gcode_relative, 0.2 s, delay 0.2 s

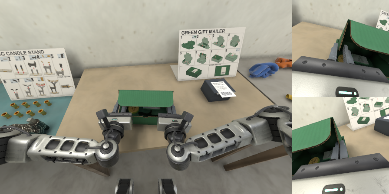R 403 -104 112, 99 -6 -15, -6 -100 -4, 2. L 410 105 110, 99 -2 -16, -1 -100 3, 18. Base. Head 0 49. Camera 118 0 486, 66 0 -75, 0 -100 0

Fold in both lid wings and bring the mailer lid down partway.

T1 G91 G1 X-0.2 Y0.2 Z0.3 A0.0 B0.0 C0.0 S0.2
T2 G91 G1 X0.0 Y0.0 Z0.0 A0.0 B0.0 C0.0 S18.5
